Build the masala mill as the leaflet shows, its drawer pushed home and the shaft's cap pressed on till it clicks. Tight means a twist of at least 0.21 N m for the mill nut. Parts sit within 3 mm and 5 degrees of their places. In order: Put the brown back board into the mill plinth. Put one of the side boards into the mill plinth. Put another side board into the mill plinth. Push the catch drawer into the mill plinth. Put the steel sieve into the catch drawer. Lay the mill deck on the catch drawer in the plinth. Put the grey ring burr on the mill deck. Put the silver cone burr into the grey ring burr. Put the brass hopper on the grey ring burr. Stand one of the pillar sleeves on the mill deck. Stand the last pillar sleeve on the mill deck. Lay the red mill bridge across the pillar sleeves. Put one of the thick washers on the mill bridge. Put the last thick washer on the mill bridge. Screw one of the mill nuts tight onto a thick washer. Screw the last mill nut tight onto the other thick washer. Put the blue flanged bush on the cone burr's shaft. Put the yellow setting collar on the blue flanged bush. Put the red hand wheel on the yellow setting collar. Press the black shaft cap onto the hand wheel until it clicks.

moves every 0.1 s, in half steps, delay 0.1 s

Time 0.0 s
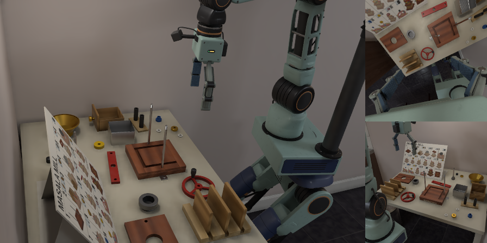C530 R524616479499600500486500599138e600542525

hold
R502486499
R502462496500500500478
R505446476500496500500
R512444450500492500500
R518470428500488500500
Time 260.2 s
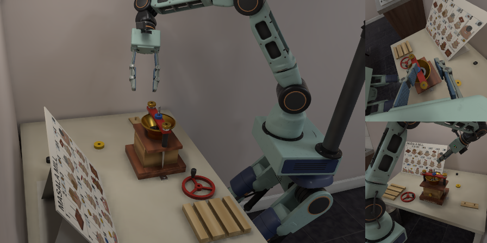C530 R479632521505577437401498489054e556560539

R418600518548498506500e442548454
R419600519546498508500e444552450
R425602517544498509500e448558452
R428606517543500507500e449564453
R434602515540500507500e452568454
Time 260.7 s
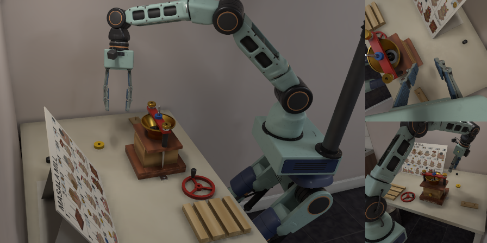C530 R458658526502597474401499486054e540577527

R440596513535498506500e456572456
R456584511528498507500
R469570509521500504500
R485552507
R495538504
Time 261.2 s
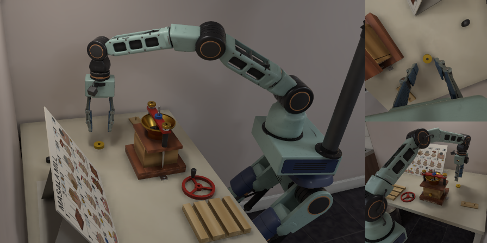C530 R445679529500600500401500485054e531592520

R501520502
hold
hold
hold
hold
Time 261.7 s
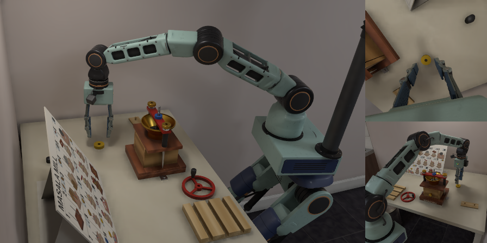C530 R445683529499600500401499485054e531592520

R500516500
R500532500
R500542500
R500542500
R501534502
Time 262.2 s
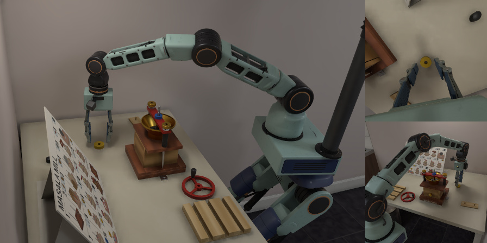C530 R445691529499600500401499485054e529596520

R500522500
R500512500
hold
hold
R502498499500500500472
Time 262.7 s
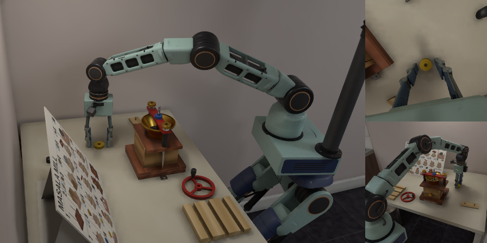C530 R445694529499600500401499485054e528597520

hold
R500500500
hold
hold
hold
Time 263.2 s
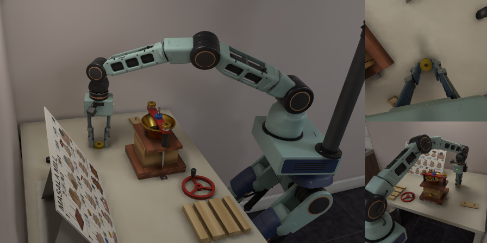C530 R445694529499600500401499485035e529597520

hold
hold
R500478500
R504452499
R522424493
R540406487
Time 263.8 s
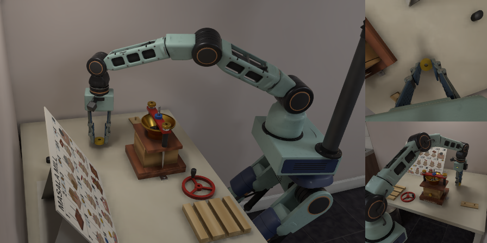C530 R447685529499600500401499485034e532590519

R553394484
R558390484e562418483
R562388483e565424483
R564390481500502497500
R565392483
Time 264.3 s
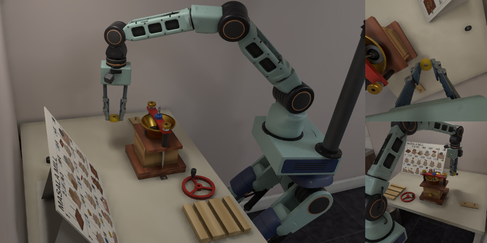C530 R463656524498600500401498486034e550567515

R564392481
R564394481
R564400481500502497500
R565414483
R568436481
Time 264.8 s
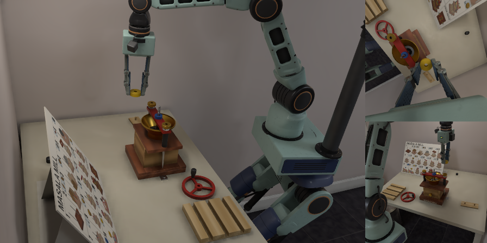C530 R480629518498600500401498487034e569553517

R574476479
R574512479500502497500
R558538484
R536550490
R515546496
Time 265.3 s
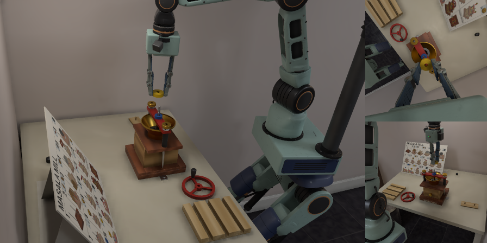C530 R496632514499600500401499488034e583546520

R504532499500500500500
R500516500
hold
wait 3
R500502500
R500508497
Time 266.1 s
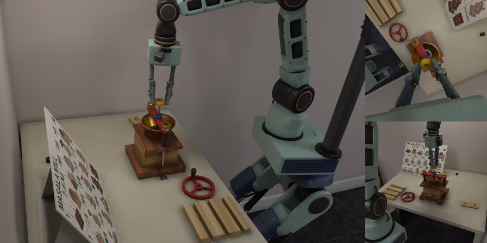C530 R497637513499600500401499488034e583546519

R500512497
R500512497
R500510500
R500510500
R500510500
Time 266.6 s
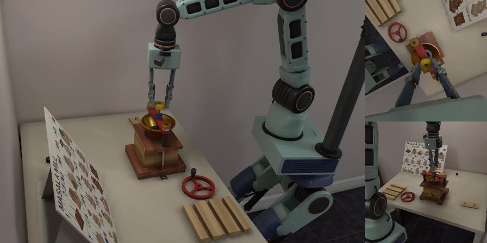C530 R497640513499600500401499488034e582547519

R500510500
R500510500
R500510500e500502493
R500510500e500504493
R500510500e499502496
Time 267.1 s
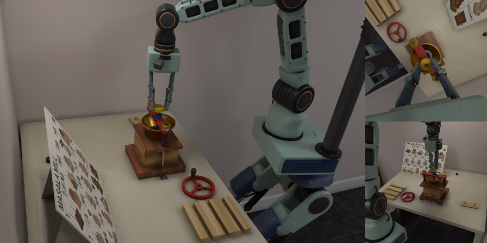C530 R497642513499600500401499488034e581547518

R500510500
R500512500
R500512500
R500510500
R500510500
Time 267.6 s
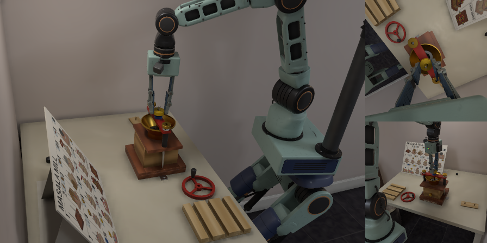C530 R497645513499600500401499488034e580548517

R500512500
R500510500
hold
hold
R500500500
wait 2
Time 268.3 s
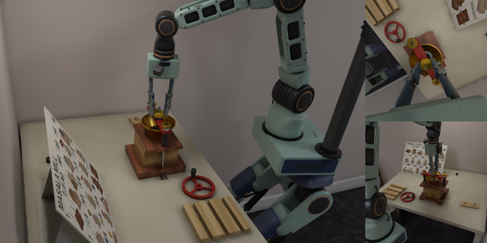C530 R497647513499600500401499488034e580548517

hold
R500500500500500500514
hold
hold
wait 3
R500480500
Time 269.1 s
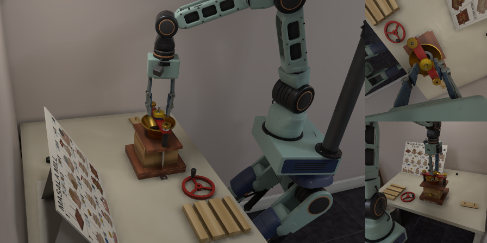C530 R497647513499600500401499488049e580548517

R503456498
R516440488
R532436473500500500540
R550460457500498500540
R564490446500498500540
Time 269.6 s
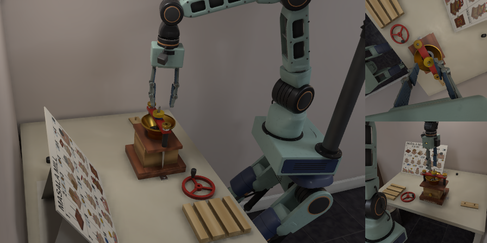C530 R502634509499600500401499488052e589545520

R574524439500500500540
R579544435502498499540
R579552435502498499540
R572552440499500498530
R563558447
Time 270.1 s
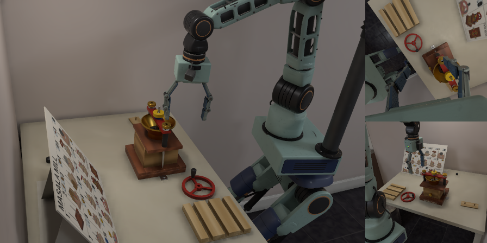C530 R521643491498600501401499487117e599542523

R556570455499498498500
R542582466
R529590478
R516596488
R511596492
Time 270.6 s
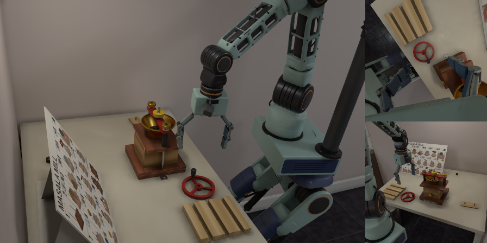C530 R533664481499600500401499486126e594544516

R506582495
R505566496
R503548498
R502532499e489510478
R500514500
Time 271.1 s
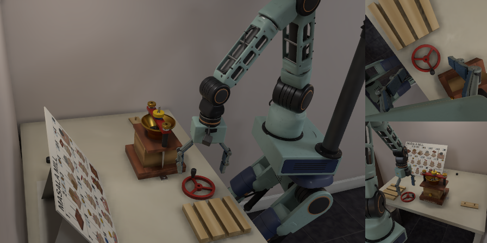C530 R534683480499600500401499486126e586548508

hold
hold
hold
hold
R500518500
R500538500
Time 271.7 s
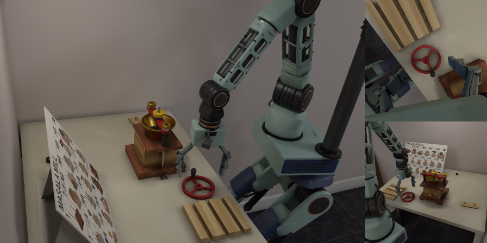C530 R534684480499600500401499486126e585549506

R500548500
R500548500
R500538500
R500526500
R500512500
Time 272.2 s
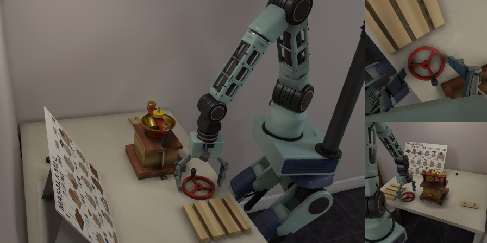C530 R534696480499600500401499486126e578553501

hold
R500500500
R500500500500500500472
R500500500
hold
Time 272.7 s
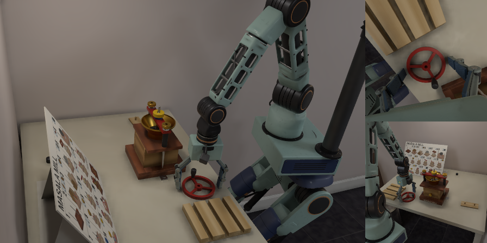C530 R534697480499600500401499486119e578553501

hold
hold
hold
hold
hold
R500476500
